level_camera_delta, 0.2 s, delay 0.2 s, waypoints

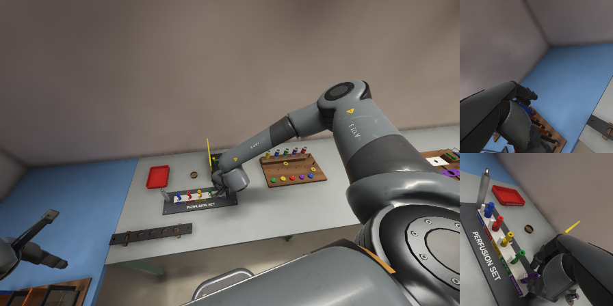R -45 639 359, 2 100 -2, -55 2 84, 15, tips 17 32 122, 25 64 124, 6 64 124, -13 40 66. L -467 461 67, -1 100 0, 97 1 -23, 96, tips 17 13 122, 29 -106 123, 6 -107 125, -18 -107 121. Base. Head -17 48. Camera 723, 0 74 67, 100 0 0

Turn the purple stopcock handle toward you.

R500501500500501500497t499501501i499496500m500497501r500500500 L500500500500499500500 B500500500
